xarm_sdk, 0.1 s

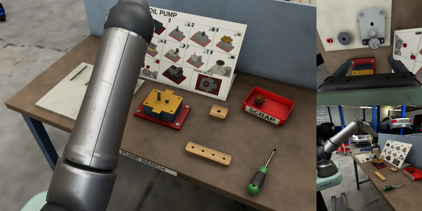R 639 217 125, 0 0 -100, 100 -1 0, 110. Camera -47 -217 741, 64 31 -70, 43 -90 -1
arm.set_servo_cartesian([639.4, 217.1, 124.6, -179.8, 0.1, 89.7])
arm.set_gripper_position(848)

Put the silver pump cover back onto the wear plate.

arm.set_servo_cartesian([649.9, 262.4, 120.3, -180.1, 0.0, 89.7])
